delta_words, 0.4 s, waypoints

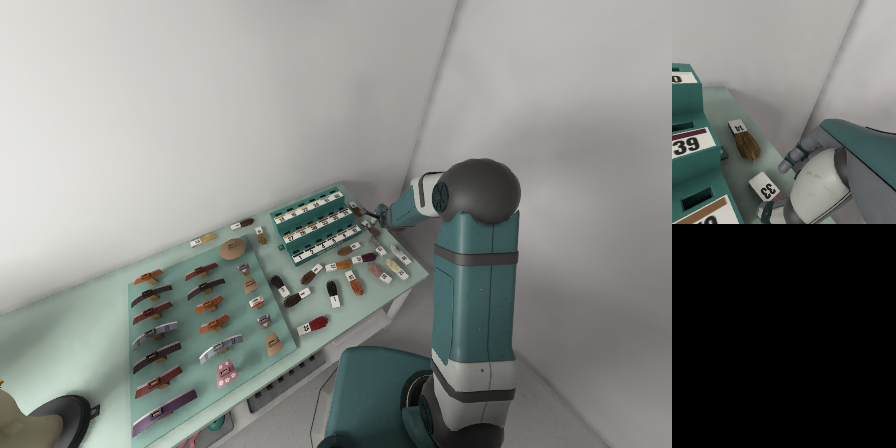R 136 676 580, -38 90 19, 45 0 89, 24, tips 15 19 124, 15 73 125, 7 43 74. Base. Head 13 50. Camera 715, 0 77 64, 100 0 0

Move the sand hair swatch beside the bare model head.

R left 8 up 7 ccw 2 open 9t500492500i500509500m500500500 B500500500
